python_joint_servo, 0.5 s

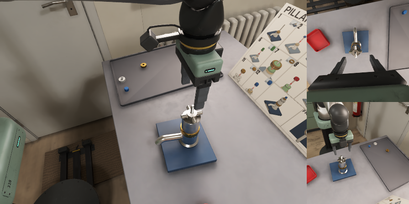R joints 15 42 20 65 -14 75 8, 673 -47 232, 0 0 -100, 8 100 0, 73. Torso joints 481. Base. Camera 527 -292 530, 13 63 -76, 95 -31 -9
arm.servo_j([0.260, 0.735, 0.346, 1.126, -0.236, 1.316, 0.145])
arm.gripper.move(0.073)
torso.move(0.481)
base.move(0.000, 0.000, 0.000)

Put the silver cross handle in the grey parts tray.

arm.servo_j([0.272, 0.753, 0.332, 1.149, -0.233, 1.274, 0.162])
